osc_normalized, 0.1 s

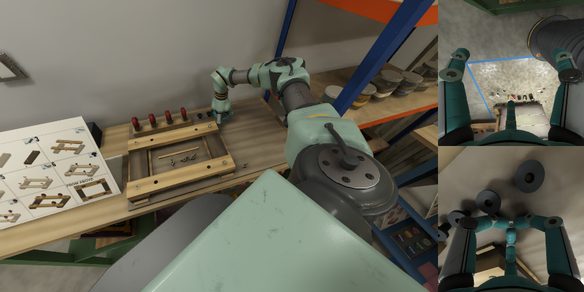R 533 -480 11, 0 0 -100, -99 -10 0, 10, tips 0 -13 133, 12 7 133, -11 6 133. L 347 396 282, 0 0 -100, 0 -100 0, 142, tips 0 82 147, 71 -41 147, -71 -41 147. Base. Head -42 52. Camera 80 -50 598, 45 -42 -79, -68 -74 0

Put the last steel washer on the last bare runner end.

[0.005, 0.012, 0.086, 0.000, 0.000, 0.000, 1.00, 0.000, 0.000, 0.000, 0.000, 0.000, 0.000, 0.000, 0.000, 0.000, 0.000, 0.000, 0.000, 0.000, 0.000, 0.000, -1.00, 0.000, 0.000, 0.000, 0.000, 0.000, 0.000, 0.000, 0.000, 0.000, 0.000, 0.000, 0.000, 0.000, 0.000]
